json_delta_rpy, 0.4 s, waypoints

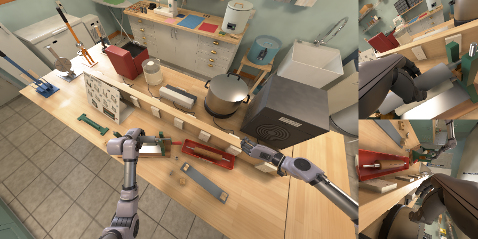R 447 -398 239, 82 0 -57, 0 100 -1, 47, tips 15 16 124, 23 77 125, 5 78 126, -14 78 121, -35 78 110. L 499 234 185, 2 -14 -99, -100 1 -2, 38, tips 15 -19 125, 23 -72 126, 5 -73 126, -13 -73 122, -33 -70 109. Base. Head 0 60. Camera 226 0 902, 50 0 -87, 0 -100 0

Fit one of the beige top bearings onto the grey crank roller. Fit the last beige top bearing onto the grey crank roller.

{"right": {"position": {"x": 0.5, "y": 0.3, "z": -0.1}, "grip": 0.50, "thumb": {"thumb_x": 0.1, "thumb_y": -0.7, "thumb_z": 0.0}, "index": {"index_x": 0.3, "index_y": 0.2, "index_z": 0.0}, "middle": {"middle_x": 0.0, "middle_y": -0.3, "middle_z": 0.0}, "ring": {"ring_x": -0.1, "ring_y": -0.2, "ring_z": 0.0}, "little": {"little_x": 0.3, "little_y": 0.2, "little_z": -0.1}}, "left": {"position": {"x": 0.0, "y": 0.5, "z": -2.0}, "rotation": {"roll": 0.1, "pitch": -0.1, "yaw": 0.0}, "grip": 0.24, "thumb": {"thumb_x": 1.9, "thumb_y": -23.9, "thumb_z": -6.0}, "index": {"index_x": 0.5, "index_y": 11.9, "index_z": -2.8}, "middle": {"middle_x": 0.0, "middle_y": 7.1, "middle_z": -2.2}, "ring": {"ring_x": -2.0, "ring_y": 2.9, "ring_z": -1.0}, "little": {"little_x": -0.1, "little_y": 0.7, "little_z": -0.1}}, "base": {"forward": 0.0, "left": 0.2, "turn_left": 0.0}}
